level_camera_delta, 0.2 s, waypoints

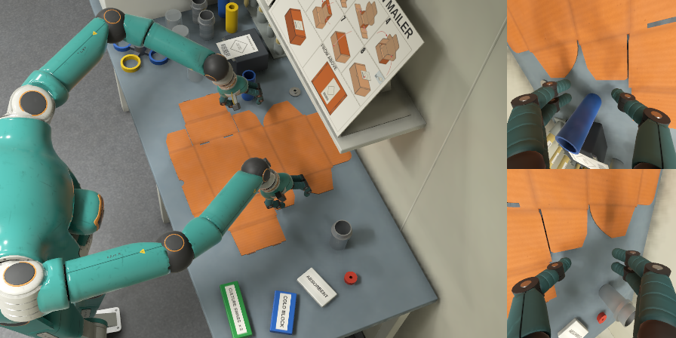R 171 1600 911, 48 86 19, 79 -51 34, 59, tips 0 -39 145, 12 38 147, -12 38 147. L 40 1607 1244, 37 90 21, -92 39 -9, 59, tips 0 38 146, 12 -38 146, -12 -38 146. Base. Camera 1662, 3 85 53, 100 -4 0

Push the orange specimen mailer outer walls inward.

R499501500500500500501t500500500i500500500m500500500 L500501499500500500501t500500500i500500500m500500500 B500500500
